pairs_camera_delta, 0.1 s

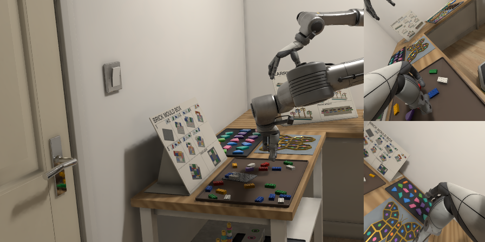R 441 -191 2015, 7 98 19, -97 2 24, 104, tips 9 -10 133, 25 112 135, 7 113 135, -11 113 131. L 326 135 1699, 7 98 19, -28 20 -94, 11, tips 16 -31 122, 18 -70 124, 7 -47 80, -10 -44 71. Camera 528, -6 -98 -19

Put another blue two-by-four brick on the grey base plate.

R: position x=+0 y=+0 z=+0 | L: position x=+8 y=+10 z=+1 rotation rx=+0.3 ry=+0.4 rz=+0.4 grip=+1 thumb thumb_x=+0 thumb_y=+0 thumb_z=+0 index index_x=+0 index_y=+0 index_z=+0 middle middle_x=+0 middle_y=+0 middle_z=+0 ring ring_x=+0 ring_y=+0 ring_z=+0
